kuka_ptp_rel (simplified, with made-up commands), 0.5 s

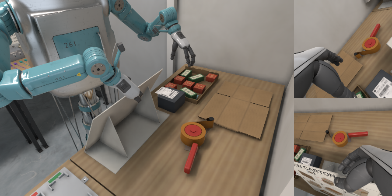R joints 67 22 -75 97 81 -65 82, 389 62 270, -60 56 -57, 76 18 -62, 18, tips 16 32 123, 21 63 124, 4 66 125. L joints -15 45 27 136 48 -85 17, 345 390 266, 0 0 -100, -100 0 0, 96, tips 15 12 123, 21 -106 124, 4 -106 125. Torso joints 435. Base. Camera 897 -276 645, -65 51 -57, 65 76 -6

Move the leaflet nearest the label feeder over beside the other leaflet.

R: PTP_REL {A1 -1.73, A2 0.70, A3 -0.86, A4 1.17, A5 -1.73, A6 1.30, A7 0.39}
R: GRIP(20.8)
R: SET_thumb({thumb_x -0.8, thumb_y -2.6, thumb_z 1.8})
R: SET_index({index_x 0.0, index_y 0.0, index_z 1.7})
R: SET_middle({middle_x 0.0, middle_y -1.8, middle_z 0.8})
